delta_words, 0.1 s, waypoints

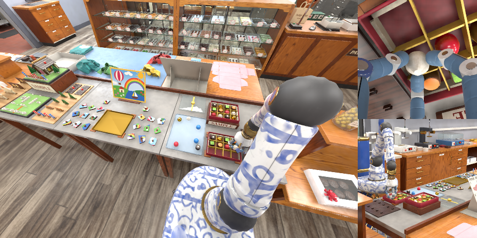R 348 682 304, 0 100 0, -38 0 93, 25, tips 0 -20 146, 18 10 146, -18 10 146. Base. Camera 714, 0 80 61, 100 0 0

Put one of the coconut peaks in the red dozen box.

R down 1 tipaway 0 open 3t500499500i501501500m499501500 B500500500
